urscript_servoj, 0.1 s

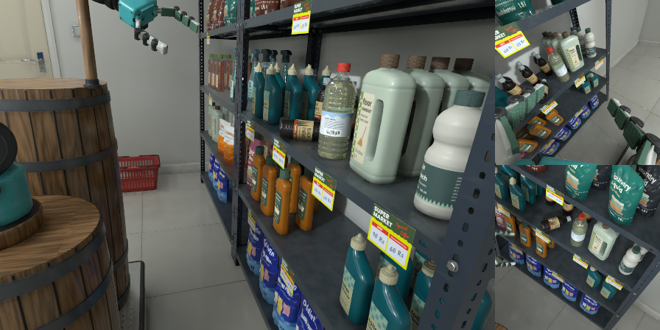R joints -130 -21 101 -60 76 -69, 119 399 1158, 48 73 -48, 60 -68 -43, 116. Camera 937 311 1130, -89 29 -34, 29 95 4
servoj([-2.2758, -0.3583, 1.7655, -1.0554, 1.3232, -1.1986])
rq_move(0)

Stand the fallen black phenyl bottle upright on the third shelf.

servoj([-2.2743, -0.3590, 1.7645, -1.0549, 1.3218, -1.1992])
